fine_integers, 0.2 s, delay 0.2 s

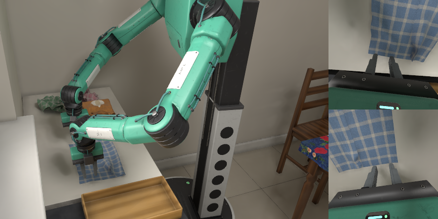R 549 -9 821, -4 -1 -100, 99 16 -5, 30. L 506 246 819, -6 -1 -100, -99 -12 6, 30. Base. Camera 501 1206 1633, -24 -84 -49, -97 23 7
54941,-897,82061,-20134,-23724,542,3034,50563,24634,81944,23178,-20491,-510,2983,0,0,0

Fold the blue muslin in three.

57042,-657,81740,-20343,-23944,29,3034,52766,24971,81581,23397,-20819,-17,2983,-2,-1,0
